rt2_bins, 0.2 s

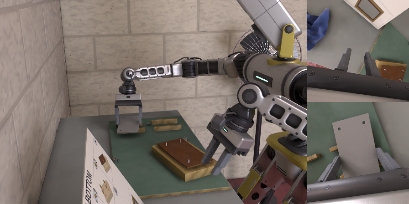R 512 -378 46, 9 41 -91, 98 -22 0, 88. L 404 281 165, 39 -17 -90, 23 -93 28, 33. Base. Camera 718 1004 585, -21 -93 -31, -97 23 -2

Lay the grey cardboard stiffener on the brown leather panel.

0 125 133 147 128 128 130 58 128 128 128 128 128 128 178 128 128 128
